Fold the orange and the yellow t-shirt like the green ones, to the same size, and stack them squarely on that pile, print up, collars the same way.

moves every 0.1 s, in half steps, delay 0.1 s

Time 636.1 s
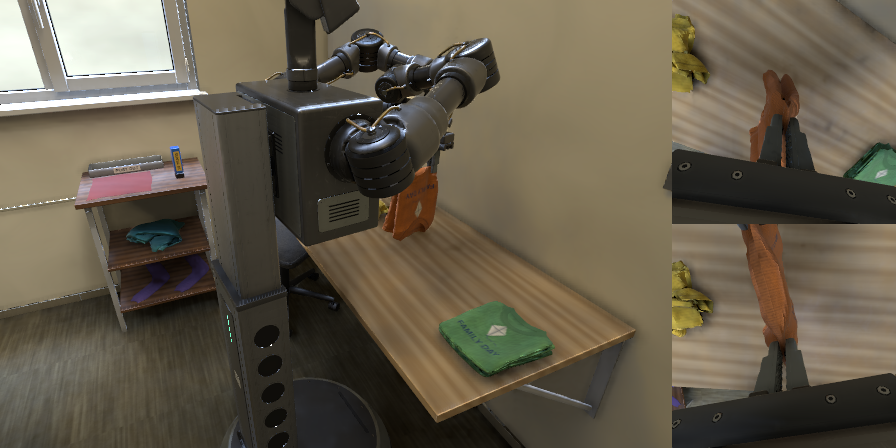C527 R547616550513598512565500424007e572529497 L573616571499600498565500424007e521528598

R530492476500468500500 L503490503500466500500
R531492478500466500500 L501492504498466501500
R533494479500464500500 L501494504498464501500
R536494480500464500500 L501496502498464501500
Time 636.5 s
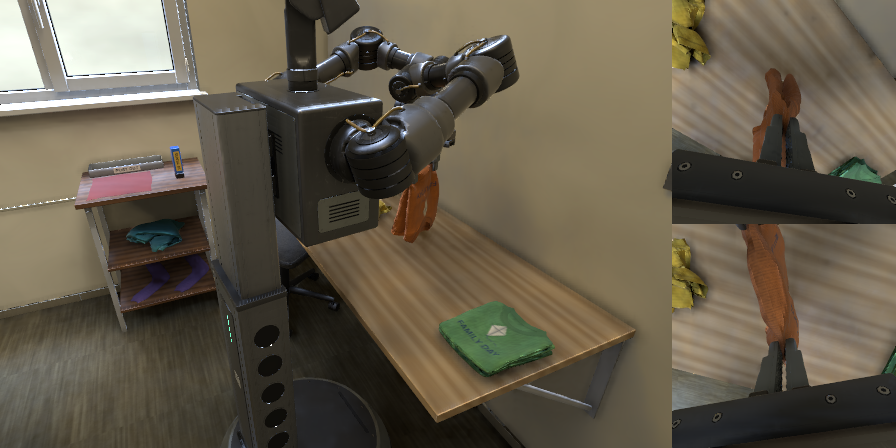C527 R554615545510598515581500441007e579527490 L573615572499600497581499441007e520526598

R535494478498464501500 L500494500499464503500e497494499
R536494480498464501500 L499494498499464503500e496484495
R536496480500464500500 L499494498498462501500
R536496482500464500500 L497496497498464501500
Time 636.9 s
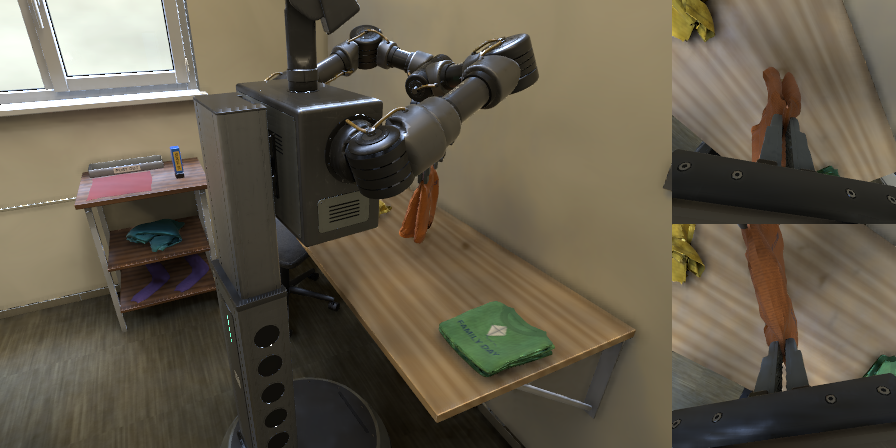C527 R561614541506599516593500463007e586526482 L573614572499600496593500463006e520526598

R536498486500464500500 L495498497498466501500
R534498489500466500500 L496498495498468501500
R532500490500468500500 L498500494498468501500
R532498490500470500500 L498500494500468500500
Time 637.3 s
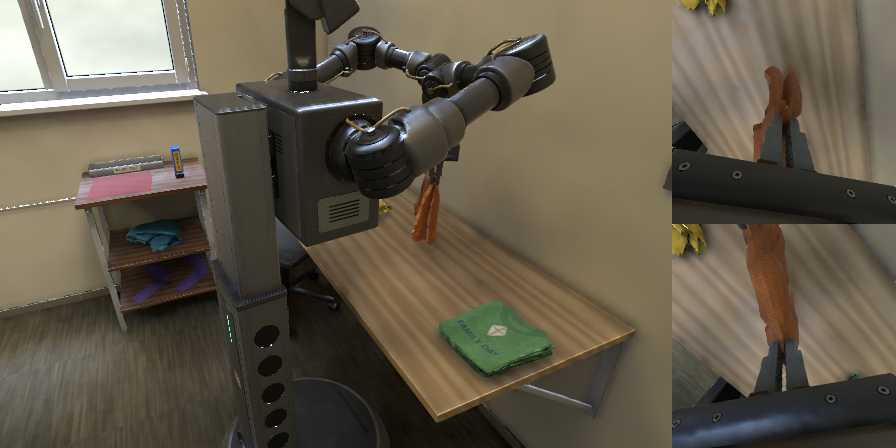C527 R568613539502598517599500487006e591526474 L573613571500600494599500487006e519527600

R531498492500472500500 L498500492500470500500
R531498492500472500500 L496498493500470500500e497498503
R530500495500470500500 L496498493498472501500e496490499
R530500495500470500500 L498498492498472501500e495484497
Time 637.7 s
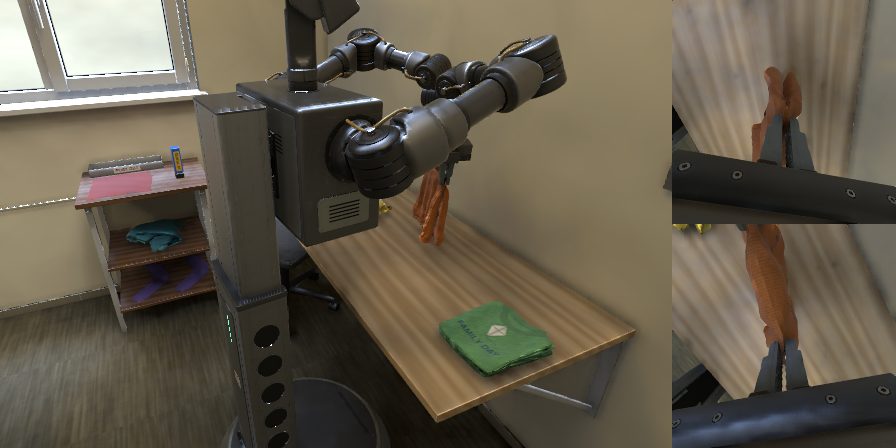C527 R575613537499598517600500507006e594526470 L572613570501600494600500508006e519528600

R528500495500470500500 L497500490498470501500e497492499
R528500497500472500500 L498500488500470500500
R530500496500472500500 L498500488500472500500
R531500498500472500500 L498500488499472498500
